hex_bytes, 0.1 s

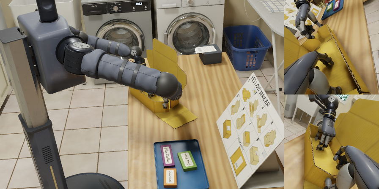R 38 1025 1507, -14 94 31, -2 -31 95, 34, tips 16 13 109, 16 80 110, 6 43 74, -10 41 66, -22 39 60. L -47 1067 1655, 0 100 0, -58 1 82, 62, tips 16 -8 124, 24 -85 125, 6 -84 125, -10 -40 66, -21 -39 59. Base. Camera 1084, -4 55 84, 100 7 0

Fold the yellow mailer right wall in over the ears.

84588C836820835792A6A8008008008008008008008008008008008008008008008008008008008008008387F3800800800800800800800800800800800800800800800800800
